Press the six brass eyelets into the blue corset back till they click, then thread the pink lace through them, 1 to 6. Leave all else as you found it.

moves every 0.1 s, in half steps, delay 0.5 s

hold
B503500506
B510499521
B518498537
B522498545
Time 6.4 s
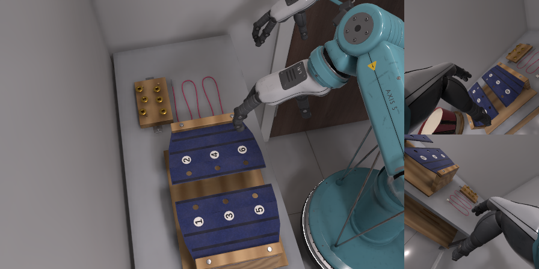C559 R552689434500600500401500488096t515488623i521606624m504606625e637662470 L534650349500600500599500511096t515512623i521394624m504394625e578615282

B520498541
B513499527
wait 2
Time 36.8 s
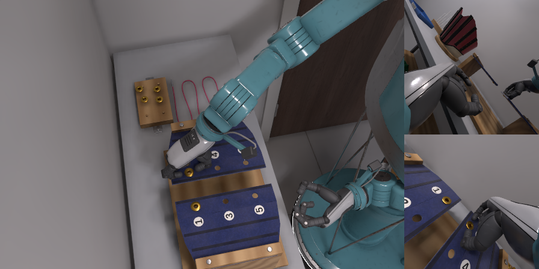C559 R494704348500600500405500467018t517524607i517571608m506544569e555675416 L552717338406490531531500595015t518474607i517432607m506457575e659696314

R470462567
R461482589500502500500
R456498602
R454504604500502500500
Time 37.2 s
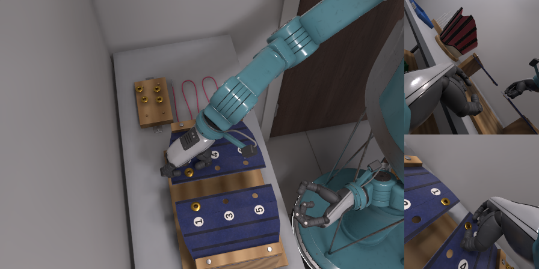C559 R494700349500600500405500467018t517524606i517570608m506544574e553673417 L552717338406490531531500595015t518474607i517432607m506457575e659696314

R456510606
R458516606500502500500
R464524605500504500500
R468530605
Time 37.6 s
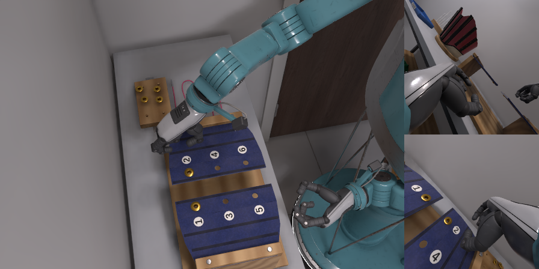C559 R487694364500600500405500468018t517524606i517570608m506544574e551671428 L552717338406490531531500595015t518474607i517432607m506457575e659696314

R472540605500502500500
R474544603500502500500
R477548599
R479550595500502500500
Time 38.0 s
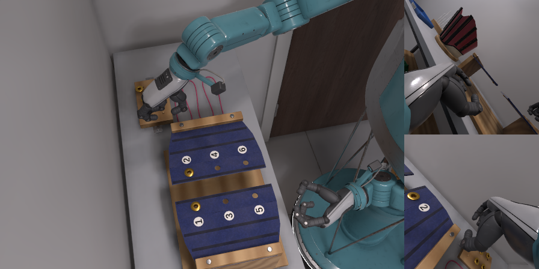C559 R478696385500600500405500469018t517524606i517570608m506544574e553671442 L552717338406490531531500595015t518474607i517432607m506457575e659696314

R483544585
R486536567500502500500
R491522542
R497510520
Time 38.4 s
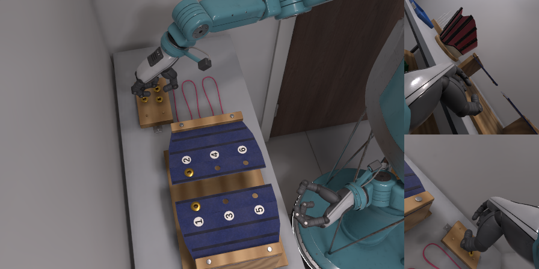C559 R473705407500600500404500471018t517524606i517570608m506544574e557670452 L552717338406490531531500595015t518474607i517432607m506457575e659696314

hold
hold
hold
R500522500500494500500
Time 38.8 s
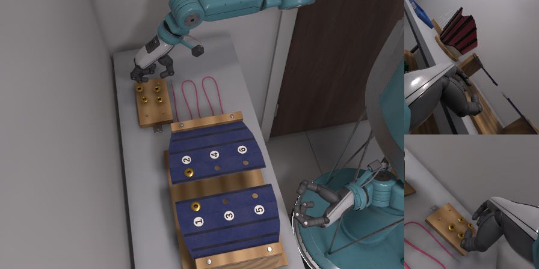C559 R470712422501600500404500472018t517524606i517570608m506544574e559670457 L552717338406490531531500595015t518474607i517432607m506457575e659696314

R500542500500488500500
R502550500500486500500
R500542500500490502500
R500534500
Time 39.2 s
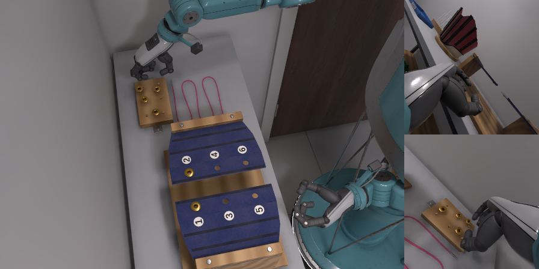C559 R469714425500600500404500472018t517524606i517570608m506544574e559670457 L552717338406490531531500595015t518474607i517432607m506457575e659696314

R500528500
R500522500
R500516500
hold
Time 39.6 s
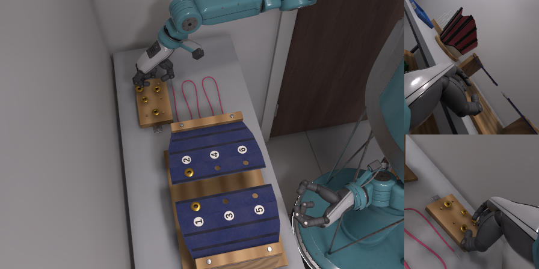C559 R469722425500600500406500465018t517524606i517570608m506544574e560671456 L552717338406490531531500595015t518474607i517432607m506457575e659696314

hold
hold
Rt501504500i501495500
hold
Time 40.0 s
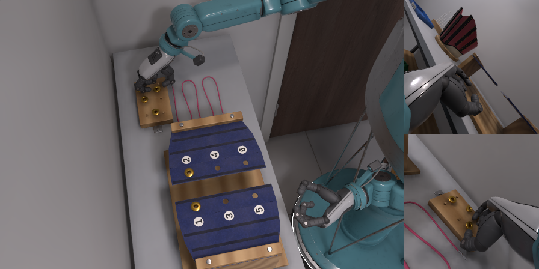C559 R469727425500600500407500464018t517524606i517570608m506544574e560672455 L552717338406490531531500595015t518474607i517432607m506457575e659696314

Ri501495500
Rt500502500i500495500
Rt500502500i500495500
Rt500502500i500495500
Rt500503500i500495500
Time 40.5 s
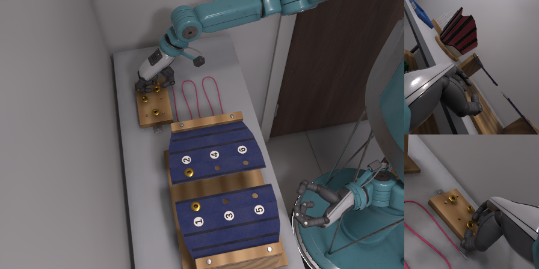C559 R469728425500600500407500464015t517526606i517567608m506544574e560672454 L552717338406490531531500595015t518474607i517432607m506457575e659696314

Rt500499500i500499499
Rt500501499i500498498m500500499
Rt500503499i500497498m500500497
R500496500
